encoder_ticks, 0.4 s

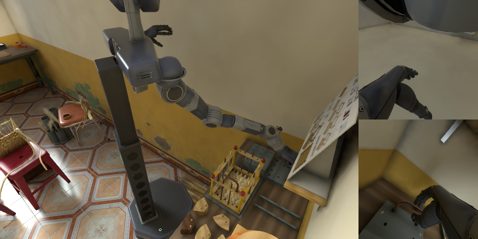R joints 5 45 44 28 -89 -36 76, 621 -489 91, 12 -23 -97, 42 -87 26, 22, tips 15 28 125, 23 65 125, 6 65 125, -10 40 66, -21 39 60. L joints 91 33 6 135 118 -94 -41, 280 317 600, 89 -2 -45, -35 58 -73, 96, tips 15 12 123, 21 -106 124, 4 -106 125, -13 -107 122, -28 -104 102. Torso joints 763. Base. Camera -178 -881 980, 31 72 -62, 90 -43 -5
2110,2565,2553,2363,1039,1639,2916,22,15,28,125,23,65,125,6,65,125,-10,40,66,-21,39,60,3088,2425,2117,3581,3390,981,1587,96,15,12,123,21,-106,124,4,-106,125,-13,-107,122,-28,-104,102,763,0,0,2048

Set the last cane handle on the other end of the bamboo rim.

2109,2565,2554,2364,1040,1639,2914,10,15,34,125,23,60,125,6,59,126,-10,40,65,-21,39,59,3088,2425,2117,3581,3390,981,1587,96,15,12,123,21,-106,124,4,-106,125,-13,-107,122,-28,-104,102,763,0,0,2048
